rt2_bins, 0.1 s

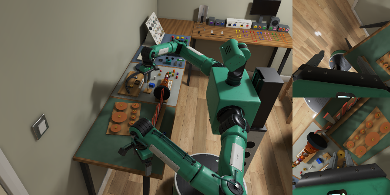R 543 -245 247, 1 1 -100, 63 78 2, 24. L 499 456 285, 0 0 -100, 55 -84 0, 110. Base. Camera 424 1045 1116, 8 -78 -62, -99 -10 1

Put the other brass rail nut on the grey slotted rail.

0 136 107 127 128 129 135 254 128 128 128 128 128 128 0 128 128 128
